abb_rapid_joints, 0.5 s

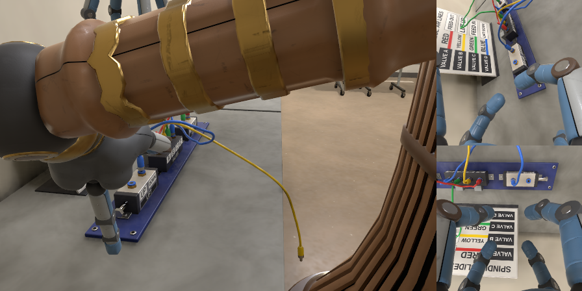R joints -1 74 -77 85 64 -103 35, 649 192 351, 13 -5 -99, 70 71 5, 69, tips 0 -44 179, 45 0 179, -1 45 179, -44 0 179. L joints 89 65 -106 87 130 -66 -7, 589 411 215, 21 -85 -49, -97 -23 -2, 28, tips 0 24 162, 137 0 165, 0 -23 163, -143 0 160. Torso joints 555. Base. Camera 359 855 414, 15 -91 -38, -99 -16 0
T_ROB_R: MoveAbsJ [-0.6,74.0,-77.2,84.9,64.5,-102.6,35.4], vmax, fine, tool0;
T_ROB_R: g_MoveTo 69.5;
T_ROB_R: Set_thumb [0.0,-44.3,178.5];
T_ROB_R: Set_index [45.0,-0.1,178.7];
T_ROB_R: Set_middle [-0.5,44.8,179.1];
T_ROB_R: Set_ring [-44.5,-0.2,179.0];
T_ROB_L: MoveAbsJ [88.7,65.2,-105.7,86.6,129.5,-65.9,-6.7], vmax, fine, tool0;
T_ROB_L: g_MoveTo 27.6;
T_ROB_L: Set_thumb [0.0,23.8,162.4];
T_ROB_L: Set_index [136.9,0.0,165.3];
T_ROB_L: Set_middle [0.0,-23.3,163.0];
T_ROB_L: Set_ring [-143.1,0.1,160.2];
Set_torso [555.4];
Set_base [0.0,0.0,0.0];

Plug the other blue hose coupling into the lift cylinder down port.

T_ROB_R: MoveAbsJ [-0.8,69.3,-79.0,81.7,63.3,-97.7,33.4], vmax, fine, tool0;
T_ROB_R: g_MoveTo 69.7;
T_ROB_R: Set_thumb [0.0,-44.4,178.5];
T_ROB_R: Set_index [45.1,-0.2,178.6];
T_ROB_R: Set_middle [-0.7,45.0,179.5];
T_ROB_R: Set_ring [-44.7,0.0,179.3];
T_ROB_L: g_MoveTo 27.9;
T_ROB_L: Set_thumb [0.0,23.9,162.4];
T_ROB_L: Set_index [142.9,0.0,159.9];
T_ROB_L: Set_middle [0.0,-23.5,162.9];
T_ROB_L: Set_ring [-147.3,0.1,156.1];
Set_base [0.1,-0.1,0.0];
